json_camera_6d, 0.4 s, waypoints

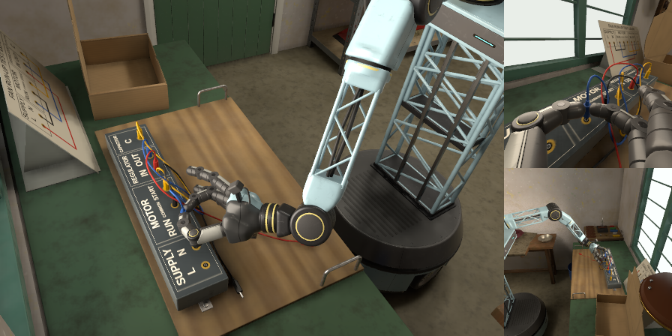R -145 94 953, -96 -4 28, 23 -68 69, 5, tips 0 -16 158, 30 95 176, 0 12 161, -30 95 176. Camera 847, 7 -70 -71
{"arm": {"position": [-0.145, 0.094, 0.953], "rotation": [-0.169, -0.728, -0.664, 0.232, -0.684, 0.692], "gripper": 0.005, "thumb": [0.000, -0.016, 0.158], "index": [0.030, 0.095, 0.176], "middle": [0.000, 0.012, 0.161], "ring": [-0.030, 0.095, 0.176]}}

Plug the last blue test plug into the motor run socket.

{"arm": {"position": [-0.145, 0.098, 0.957], "rotation": [-0.169, -0.728, -0.664, 0.231, -0.684, 0.692], "gripper": 0.000, "thumb": [0.000, -0.005, 0.152], "index": [0.030, 0.095, 0.176], "middle": [0.000, -0.005, 0.151], "ring": [-0.030, 0.095, 0.176]}}
